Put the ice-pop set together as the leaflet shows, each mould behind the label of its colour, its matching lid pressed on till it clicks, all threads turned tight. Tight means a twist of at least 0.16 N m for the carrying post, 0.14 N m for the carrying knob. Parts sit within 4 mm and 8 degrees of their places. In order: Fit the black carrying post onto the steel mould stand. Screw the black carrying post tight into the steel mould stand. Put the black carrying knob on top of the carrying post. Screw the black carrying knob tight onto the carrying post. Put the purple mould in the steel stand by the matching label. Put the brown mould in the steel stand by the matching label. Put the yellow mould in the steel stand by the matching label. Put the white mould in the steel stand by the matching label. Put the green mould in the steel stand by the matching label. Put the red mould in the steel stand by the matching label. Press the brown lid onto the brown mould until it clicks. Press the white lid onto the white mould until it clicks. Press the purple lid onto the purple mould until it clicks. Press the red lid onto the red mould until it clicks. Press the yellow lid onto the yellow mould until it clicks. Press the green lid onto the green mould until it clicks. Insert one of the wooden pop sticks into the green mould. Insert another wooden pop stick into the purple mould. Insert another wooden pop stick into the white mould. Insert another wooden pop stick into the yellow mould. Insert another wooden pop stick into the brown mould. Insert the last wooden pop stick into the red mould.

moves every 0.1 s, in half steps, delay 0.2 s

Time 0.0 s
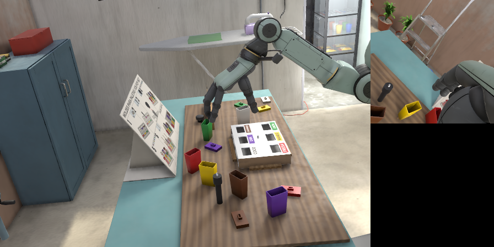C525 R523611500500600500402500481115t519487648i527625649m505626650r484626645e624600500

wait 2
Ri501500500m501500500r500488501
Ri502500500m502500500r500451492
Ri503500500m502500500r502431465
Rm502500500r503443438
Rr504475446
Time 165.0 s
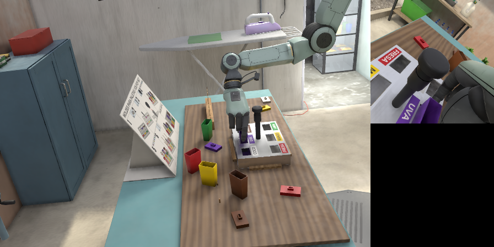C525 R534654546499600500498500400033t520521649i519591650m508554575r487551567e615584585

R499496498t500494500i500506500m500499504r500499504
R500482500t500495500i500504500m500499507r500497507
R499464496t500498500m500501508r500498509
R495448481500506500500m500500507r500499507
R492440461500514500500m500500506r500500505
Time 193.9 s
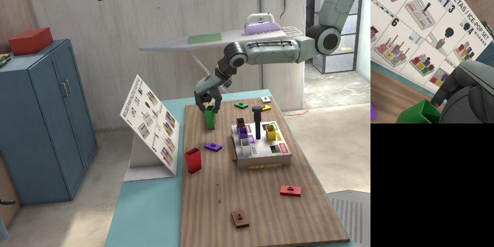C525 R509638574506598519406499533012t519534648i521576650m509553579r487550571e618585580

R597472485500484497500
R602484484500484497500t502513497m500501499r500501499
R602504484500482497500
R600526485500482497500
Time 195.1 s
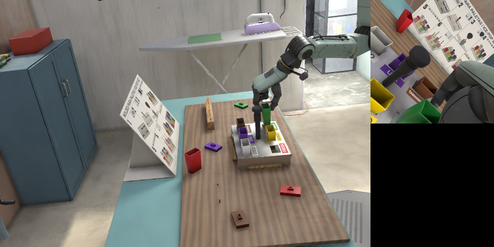C525 R560641566500598521400500502013t520534648i521577650m509554576r487552568e668592596

R500514500501502502500
R500530500501504502500
R500544500500502503500
R499550498
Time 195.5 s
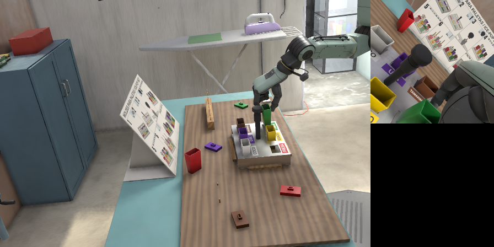C525 R561641567500598521400500502013t520534648i521577650m509554576r487552568e668591596

R500544500500500500500
R500530500
R500516500
hold
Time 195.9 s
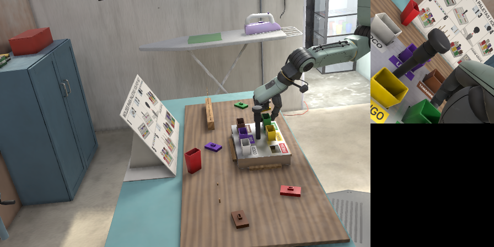C525 R560652567500598521400499504012t520534648i521577650m509554576r487552568e668591596

hold
Rt501510497i502490497
Rt500503499i500497499
Rt500499500i500501500
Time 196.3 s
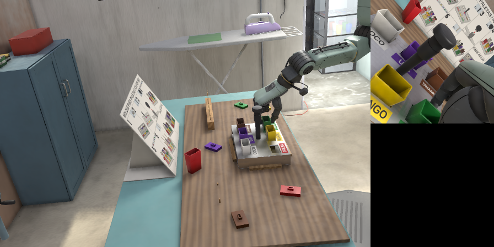C525 R560654567500598521400499504013t520534648i521577650m509554576r487552568e668591596

hold
Ri500501500
Rt500499500i500501500
Rt500497500i499503500
R500496500t500493500i499507500m500499504r500499503
R500480500t500491500i499510500m500498508r500498507
R499460498t500492500i499509500m500498509r500497508
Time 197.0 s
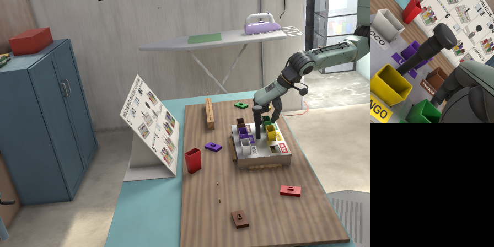C525 R560654567500598521400499504018t519530648i520580650m509554576r487551568e668591596

R487436493500504500500i500506500m499500507r500499507
R472420484498508501500m499500505r500499505
R455420472497514500500m500500504r500500503
R440428463496520498500
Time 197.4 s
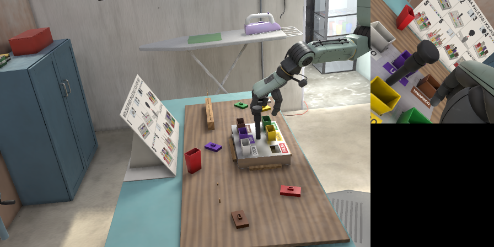C525 R559643565499598521400498506031t519521648i519591650m508552586r487549577e667592596

R429432459494522499500
R428434457494522499500
R428436457496522501500
R427438456494524502500
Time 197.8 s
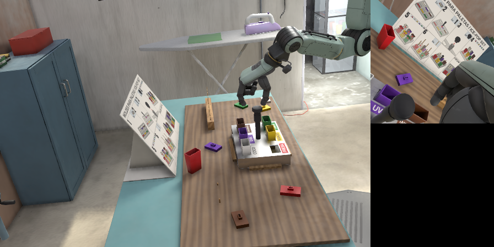C525 R546628557502599516402499520032t519521648i520592650m508552589r487549579e651592587

R426442454494524502500
R425444452494524502500
R423450454494524502500
R422452452494524502500
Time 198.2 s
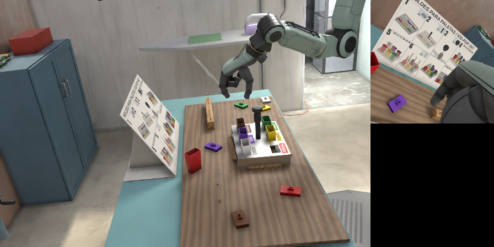C525 R529615547504599512407499538032t519521648i520592650m508552589r487549579e630588575

R421454450494524502500
R421458450495526504500
R422464452494524505500
R423470454494524505500
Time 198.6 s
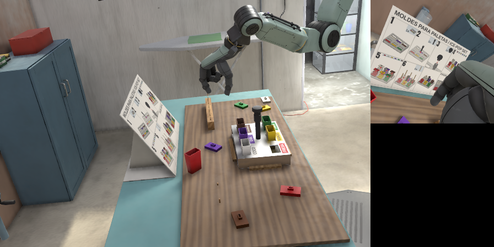C525 R512604536504600507416500555032t519521648i520592650m508552589r487549579e609577562

R431476457495522507500
R439480461497520505500
R444484465495518504500
R451488470495514504500
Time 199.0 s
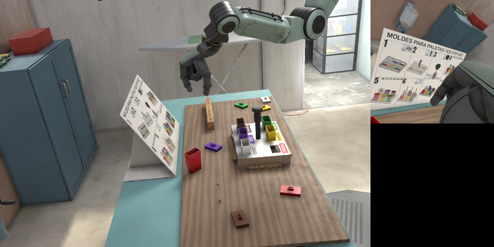C525 R496598526502600503428500569032t519521648i520592650m508552589r487549579e593562552

R461494477497510505500
R480498488498506504500
hold
hold
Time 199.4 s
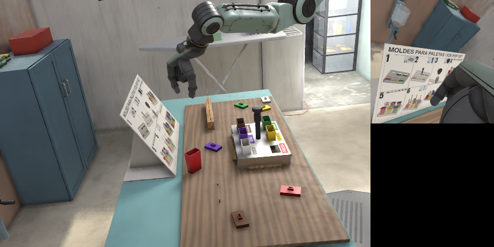C525 R486596520500600500435500576032t519521648i520592650m508552589r487549579e583546545

hold
R500500500
R499502498
R500510500e500510500
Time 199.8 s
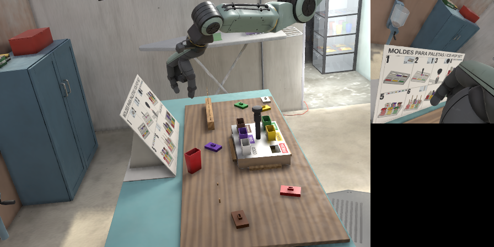C525 R486596520500600500436500577032t519521648i520592650m508552589r487549579e582546544

R500522500e500522500
R501534502e500534500
R500540500e500538500
R500550500e500540500
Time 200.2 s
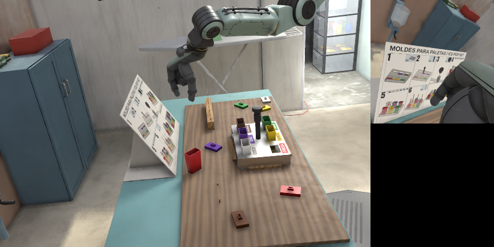C525 R486600520500600500436500576032t519521648i520592650m508552589r487549579e582548544

R500546500e500540500
R500542500e500540500
R500540500e500540500
R500538500e500540500
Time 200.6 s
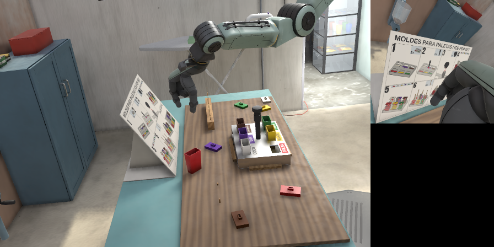C525 R486610520500600500436500577032t519521648i520592650m508552589r487549579e582556545

R500538500e500540500
R500540500e500540500
R500540500e500540500
R500540500e500542500
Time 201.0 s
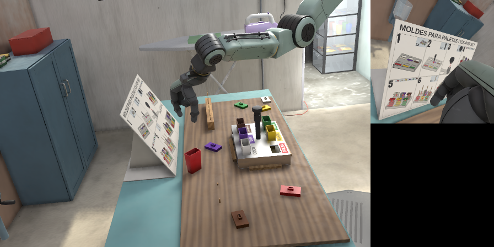C525 R486619520500600500436500576032t519521648i520592650m508552589r487549579e582565544

R500540500e500542500
R501540502e500542500
R501540502e500540500
R500540500e500538500
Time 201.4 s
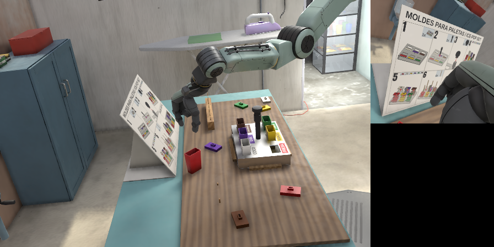C525 R486627520500600500436500576032t519521648i520592650m508552589r487549579e582574544

R500538500e500538500
R500536500e500538500
R500536500e500538500
R500536500e500540500
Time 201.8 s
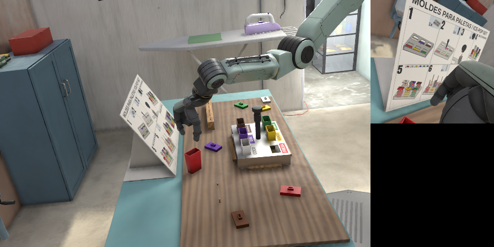C525 R486636520500600500436500576032t519521648i520592650m508552589r487549579e582583545

R500536500e500540500
R500530500e500540500
R500518500e500528500
R500508500e500512500
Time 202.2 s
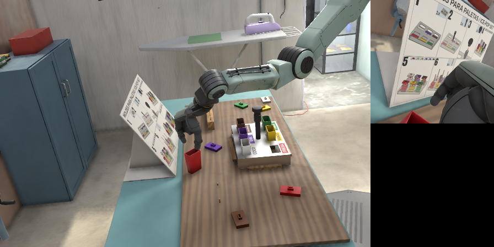C525 R486645520500600500436500576032t519521648i520592650m508552589r487549579e582592545

hold
hold
R504518499500498500500t500503500i500497500
R506536498t500506500i500493500
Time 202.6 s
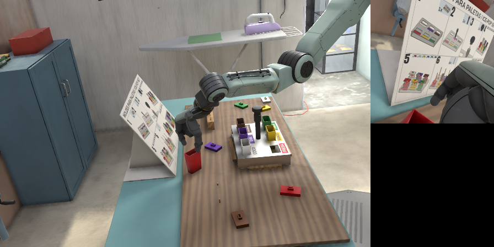C525 R486646520500600500436500576032t519521648i520592650m508552589r487549579e582595544

R504542499t500509500i500490500
R502534499t500511500i501489500
R503522500t500510500
R501506502500498500500t500508500i501495500
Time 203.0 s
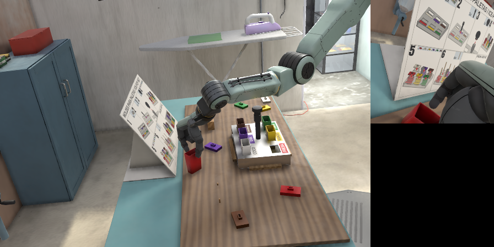C525 R487653520500600500435500576020t520528648i520583650m508552589r487549579e583597545

R500500500t500498500i500498500
Rt501502499i501492498m500500499r500500499
Rt501509497i502487496m500500496r500500496
Rt501514496i502486496
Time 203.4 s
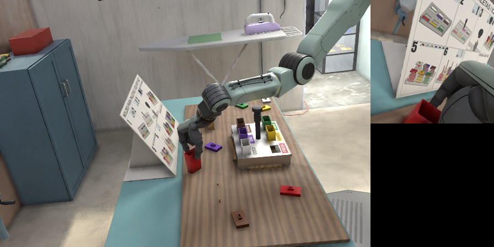C525 R487655520500600500434500575014t519533649i521579650m508552589r487549579e584597545

R501496502t501514496m500500496r500500496
R501480502t501515496m500500496r500500497
R503464500i502486496m500500496r500500497
R518456501500494500500m500500496r500501497
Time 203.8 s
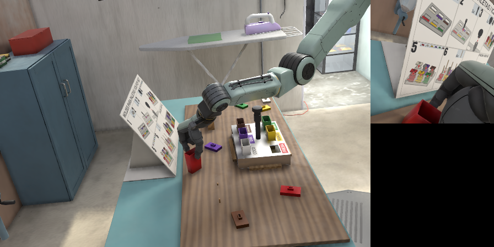C525 R487654520500600500434500575012t520534648i521576650m508552585r487549574e584597545

R535460503500488500500
R544462504500486500500t502514497m500500496r500501497
R551462503502484499500
R559464504502480499500m500501497r500501497
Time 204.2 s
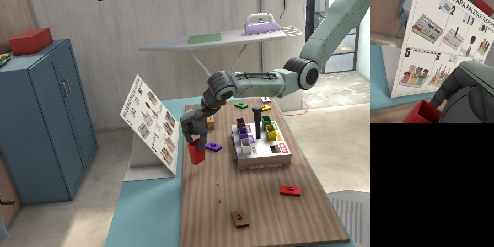C525 R492645520499600500430500571012t519534648i521576650m509552580r487550571e587603546

R566464504500478500500
R572464504499476498500
R578464505500474497500
R585468505502472499500
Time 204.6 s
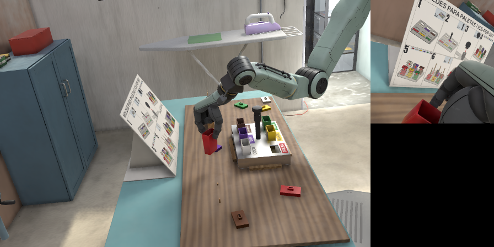C525 R506636521499600500420499560012t520534648i521576650m509553576r487551568e597614550

R595472504502470499500
R602478507500468497500
R605490507500466497500
R605506507502464496500
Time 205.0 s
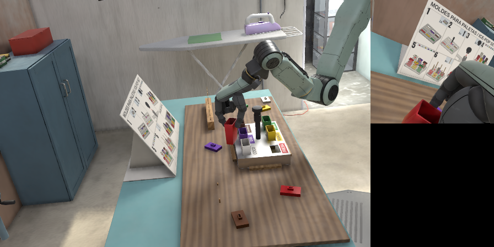C525 R525629522498600500409499541012t520534648i521576650m509553576r487551568e608624554

R603520508502466496500
R599530506500468497500
R593538506500470497500
R572542504500476497500
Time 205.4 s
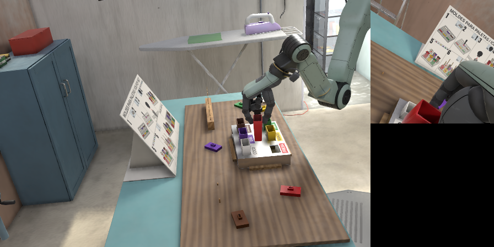C525 R548631524499600500401499516012t520534648i521576650m509553576r487551568e623633562

R537546502
R510536500499496498500
R500518500
hold
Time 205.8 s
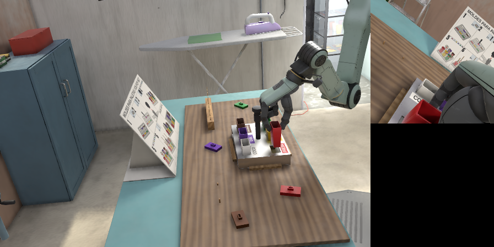C525 R560640524500600500400500503012t520534648i521576650m509553576r487551568e637639572

hold
hold
R497514500501502502500
R497528500503504500500
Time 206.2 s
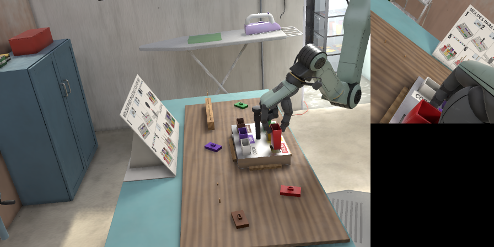C525 R560641524500600499400500502012t520534648i521576650m509553576r487551568e638639574

R498542501503504500500
R500548500
R500542500
R500532500
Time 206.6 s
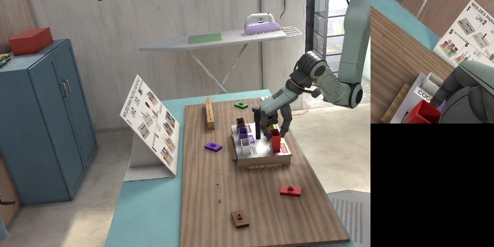C525 R560649525500600501400500505012t520534648i521576650m509553576r487551568e640640575

R500516500
hold
hold
R500502500t501511497i501490497r500501500
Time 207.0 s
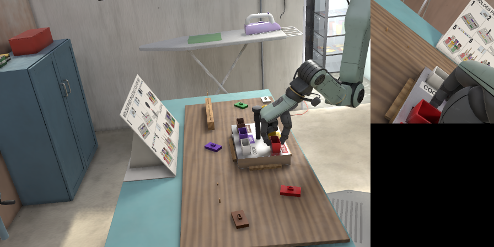C525 R560654524500600501400500505012t520534648i521576650m509553576r487551568e643641578

Rt500504499i500496499
Rt500499500i500501500r500499500
Rr500499500
Rt500499500
R500500500t500499500i500501500
Rt501497500i500503500
R500496500t500494500i499507500m500499504r500499503
R500480500t500496500m500500507r500499506
R500464500i499503500m500499509r500498509
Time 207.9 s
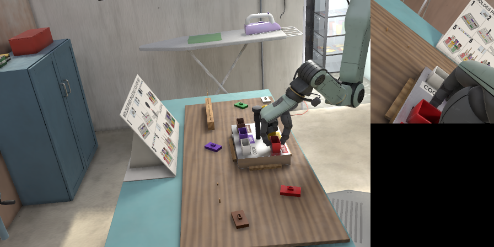C525 R560654524500600501400500505016t520531648i521580650m509553576r487550568e644641578

R500456500m499500507r500499507
R500456500m499500506r500500505
R500474500m500500503r500500503
R500492500500500500500m500500502
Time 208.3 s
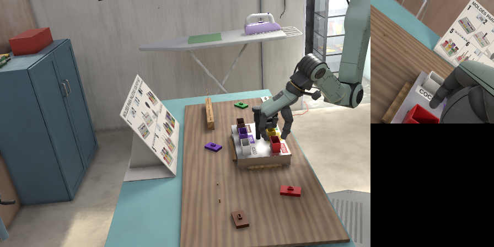C525 R560648524499600501400499505023t519527648i520585650m508552586r487548576e641640576

R500500500
hold
Ri500501500
Rt500496501i500506501
Rt500484503i499519502
Rt500471501i500526501
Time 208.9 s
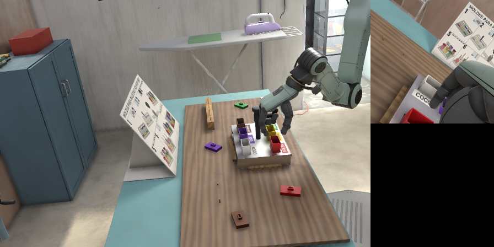C525 R560644524499600501400499505023t519527648i520585650m508552589r487548579e639640574

Rt500468498i500531497
Rt501476496
Rt500488497
hold
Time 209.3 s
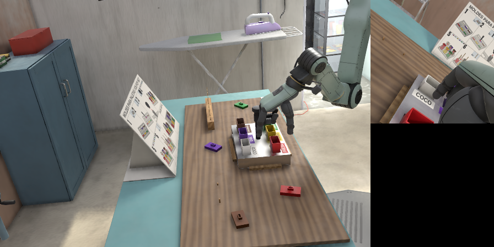C525 R560644524499600501400499505065t519499650i519615651m508552589r487548579e639640574

hold
hold
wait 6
R492500486t500507502i500498501
R483502468497498500500t500511502i500495502
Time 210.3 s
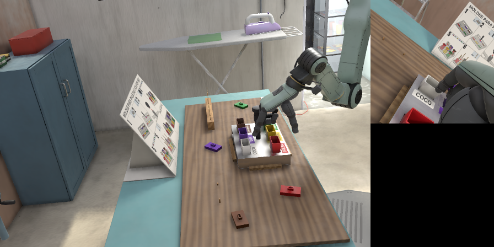C525 R560644524499600501400499505082t519487647i519625648m508552589r487548579e639640574

R469506448497496500500t500513501i500492501
R460508432497494500500t500512500i500490501
R456510425497494500500t500510500i500492500
R455510421496494501500t500509499
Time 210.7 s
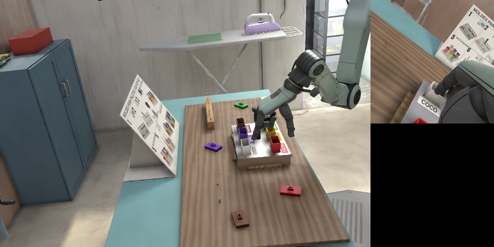C525 R556645518500600500400500503068t519498649i519618651m508552589r487548579e636638570

R454512419494494502500t500509495i500495499
R453514417494494502500t501510488i500492499
R451516419496494501500t502511483i500491496
R453518420496494501500t501505489i500491490
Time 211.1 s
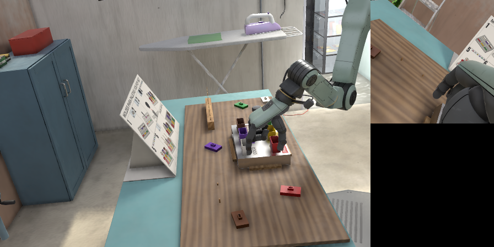C525 R546647501500600498400500499050t519511647i519608650m508552589r487548579e627634560

R453520420494494502500t501504492i501491486
R455524421494494502500i502494489
R455528421494496502500i502496492
R455530423494496502500t500501499i500500501
